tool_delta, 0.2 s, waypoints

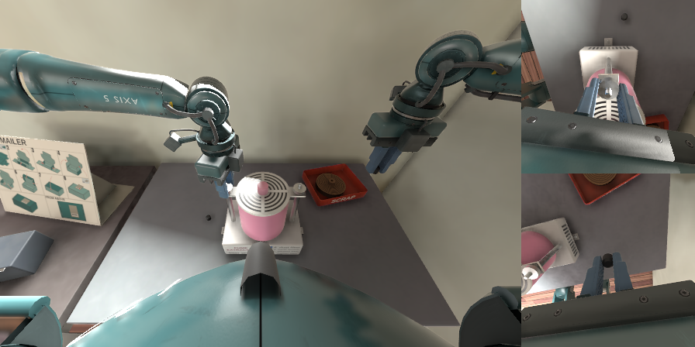R 265 273 286, 1 100 -1, 100 -1 -1, 15. L -82 327 270, 0 100 0, 24 1 97, 28. Base. Head 0 46. Camera 557, 0 72 70, 100 0 0

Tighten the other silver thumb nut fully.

R500500500500500500485 L499501500500500517472 B500500500
